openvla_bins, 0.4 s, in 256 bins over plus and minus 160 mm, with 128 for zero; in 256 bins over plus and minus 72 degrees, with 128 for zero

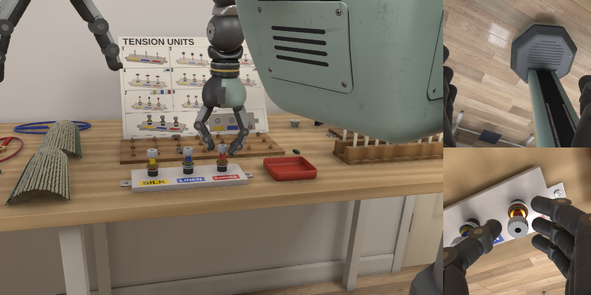R 2 -7 855, -3 94 33, 99 7 -10, 31, tips 0 -25 145, 23 23 147, 0 23 146, -23 22 147. L -210 -109 508, -2 94 34, 81 -18 56, 126, tips 0 76 145, 23 -74 147, 0 -74 147, -23 -74 147. Base. Camera 356, 2 -94 -34

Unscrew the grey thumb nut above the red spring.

128 127 128 126 214 158 61 128 128 128 128 128 128 128 128 128 128 128 128 128 128 128 128 128 128 255 128 128 128 128 128 128 128 128 128 128 128 128 128 128 128
